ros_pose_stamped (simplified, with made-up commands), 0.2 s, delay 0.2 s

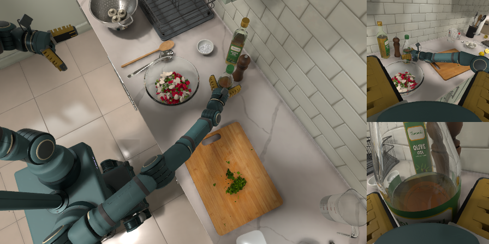R 855 158 89, 76 65 -7, 65 -76 0, 87. L 339 337 434, 82 -56 -13, -57 -82 -3, 87. Camera 442 -224 1087, 15 28 -95, 89 -45 1
right_pose: {position: {x: 0.8549, y: 0.1581, z: 0.0895}, orientation: {x: -0.687, y: -0.253, z: -0.640, w: 0.235}}
right_gripper: {position: 0.0870}
left_pose: {position: {x: 0.3386, y: 0.3369, z: 0.4339}, orientation: {x: 0.716, y: -0.233, z: 0.632, w: 0.186}}
left_gripper: {position: 0.0870}

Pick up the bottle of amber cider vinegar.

right_pose: {position: {x: 0.8555, y: 0.1575, z: 0.0902}, orientation: {x: -0.686, y: -0.252, z: -0.640, w: 0.235}}
right_gripper: {position: 0.0575}
